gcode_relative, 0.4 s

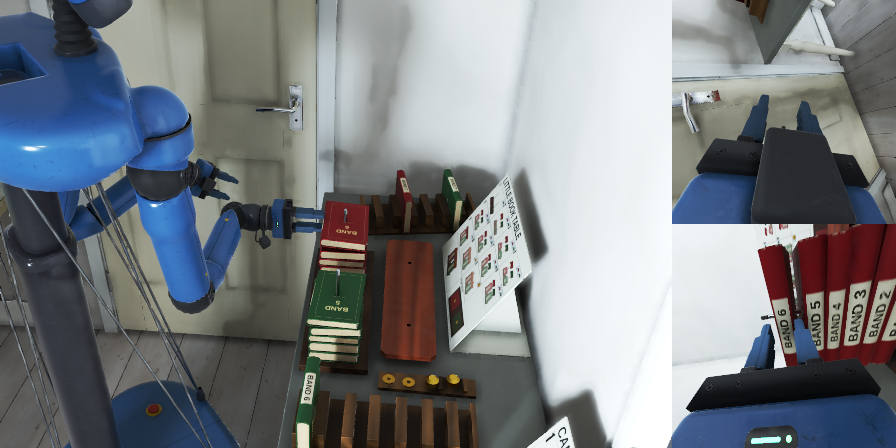R 533 -82 182, 77 -64 0, 0 0 -100, 30. L 431 228 158, 81 0 -58, -58 0 -81, 43. Base. Camera -314 -1332 1209, 48 67 -57, 82 -57 2

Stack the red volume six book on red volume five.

T1 G91 G1 X-17.1 Y8.2 Z11.3 A0.2 B1.8 C0.6 S44.7
